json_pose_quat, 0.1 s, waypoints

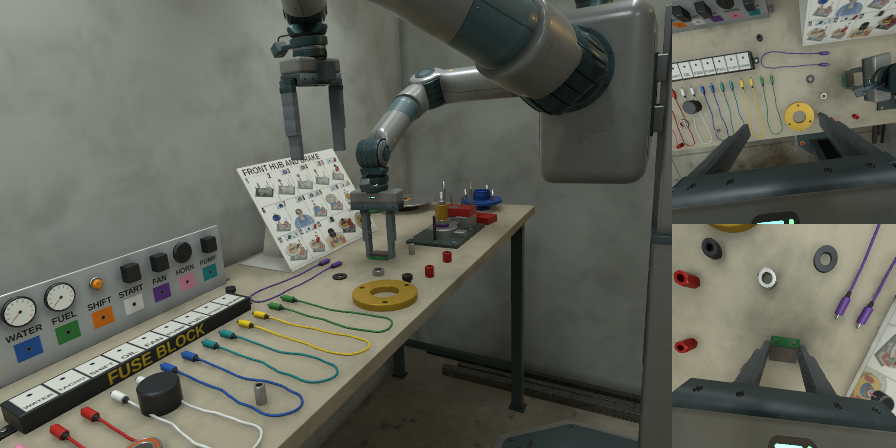R 526 33 17, 0 0 -100, 100 10 0, 51. L 482 313 319, 0 0 -100, 0 -100 0, 128. Base. Camera -67 1048 394, 57 -79 -24, -82 -56 -9
{"right": {"position": [0.526, 0.033, 0.017], "rotation": [0.000, 0.671, 0.741, -0.003], "gripper": 0.051}, "left": {"position": [0.482, 0.313, 0.319], "rotation": [0.000, 1.000, 0.001, -0.001], "gripper": 0.128}, "base": [0.000, 0.000, 0.000]}

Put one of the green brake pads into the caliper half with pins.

{"right": {"position": [0.525, 0.029, 0.074], "rotation": [0.001, 0.667, 0.745, -0.001], "gripper": 0.041}, "left": {"position": [0.481, 0.312, 0.319], "rotation": [-0.001, 1.000, 0.000, -0.001]}}
